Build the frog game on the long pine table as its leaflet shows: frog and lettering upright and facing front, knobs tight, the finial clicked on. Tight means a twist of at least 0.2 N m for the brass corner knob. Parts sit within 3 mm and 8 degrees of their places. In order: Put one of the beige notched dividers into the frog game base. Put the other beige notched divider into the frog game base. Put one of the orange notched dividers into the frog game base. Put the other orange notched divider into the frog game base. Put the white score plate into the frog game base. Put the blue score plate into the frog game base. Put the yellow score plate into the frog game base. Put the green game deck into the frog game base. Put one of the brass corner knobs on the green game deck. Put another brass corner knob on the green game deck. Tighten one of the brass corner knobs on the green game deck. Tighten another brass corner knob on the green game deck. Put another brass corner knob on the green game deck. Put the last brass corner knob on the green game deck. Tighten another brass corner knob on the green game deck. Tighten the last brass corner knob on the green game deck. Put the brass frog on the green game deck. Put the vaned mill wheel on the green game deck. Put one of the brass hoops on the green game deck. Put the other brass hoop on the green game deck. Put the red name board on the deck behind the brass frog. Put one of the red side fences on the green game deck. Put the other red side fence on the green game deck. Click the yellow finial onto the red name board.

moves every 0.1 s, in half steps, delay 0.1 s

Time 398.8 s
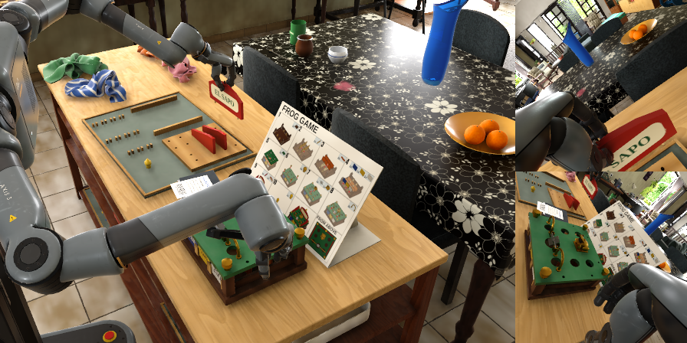C535 R504687430501600500529500596034t516522623i526571624m506571624r487540567e412649395 L474687627505600504417507445005t517466623i524444624m506445624r486458556e365610625

L533484395
L533494397500502500500
L533498397500504500500
L531498396500504500500e554510476
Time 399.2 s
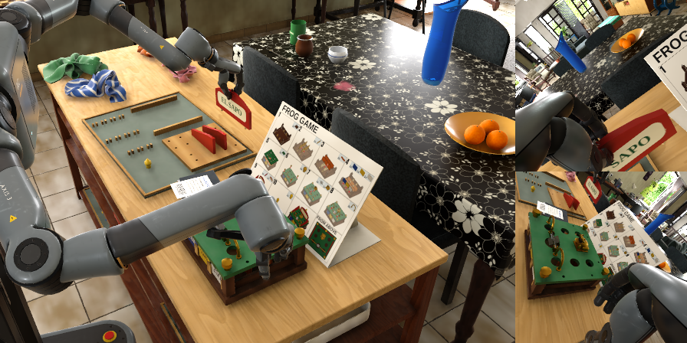C535 R504687430501600500529500596034t516522623i526571624m506571624r487540567e412649395 L481685604505600504416507447005t517466623i524444624m506445624r486458556e375613621

L531498396e558506472
L533498395500502500500e562510468
L533500397500502500500e563514462
L531500396500502500500e561516456
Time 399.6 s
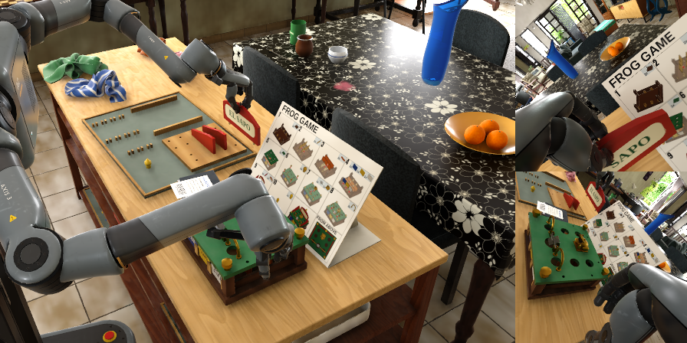C535 R504687430501600500529500596034t516522623i526571624m506571624r487540567e412649395 L488685581505600504415507448005t517466623i524444624m506445624r486458556e389615614

L531498398500504500500e559514452
L531498398e558512446
L531500398e556512440
L533498397500502498500e557510432
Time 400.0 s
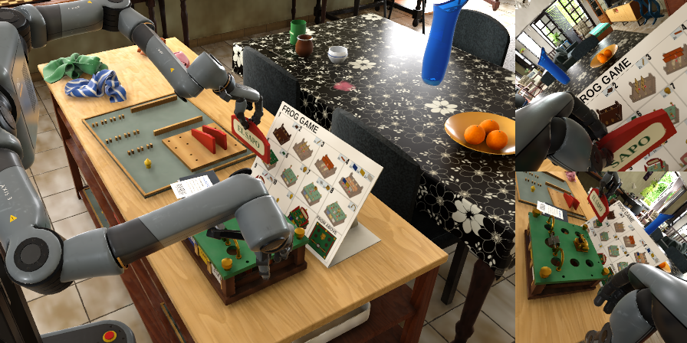C535 R504687430501600500529500596034t516522623i526571624m506571624r487540567e412649395 L495685558505600504414507450005t517466623i524444624m506445624r486458556e402618601

L533498395e551510428
L531498398500502500500e545510425
L529500398500504500500e542512419
L531498398e536510413
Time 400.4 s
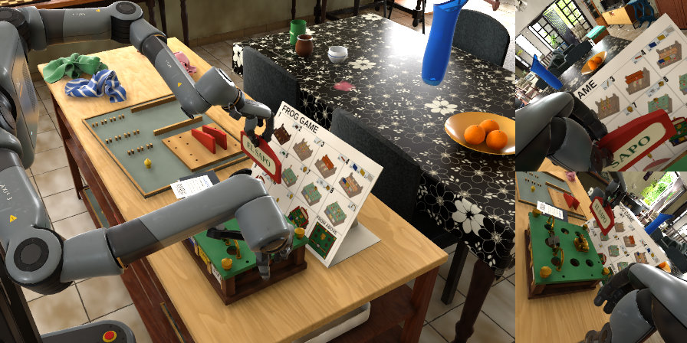C535 R504687430501600500529500596034t516522623i526571624m506571624r487540567e412648395 L502685535505600504413507451005t517466623i524444624m506445624r486458556e412620584

L531502398500502498500e534512405
L528514408500502498500e524516408
L521534426
L515548453500502500500
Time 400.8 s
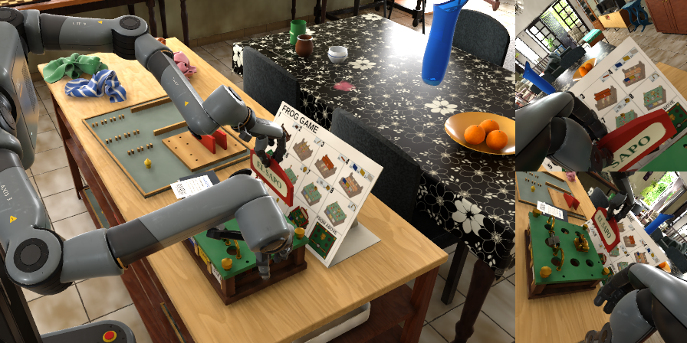C535 R504687430501600500529500596034t516522623i526571624m506571624r487540567e412648395 L508688515506600505412507452005t517466623i524444624m506445624r486458556e418624563

L507552479
L502536496
L500516502
L500502502500500498500
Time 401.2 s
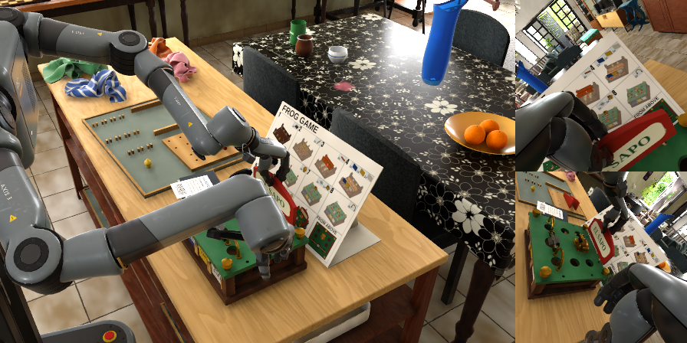C535 R504687430501600500529500596034t516522623i526571624m506571624r487540567e412648395 L509696512505600505412507453005t517466623i524444624m506445624r486458556e417629558

hold
hold
L500506504498500500500
L502512506496498498500
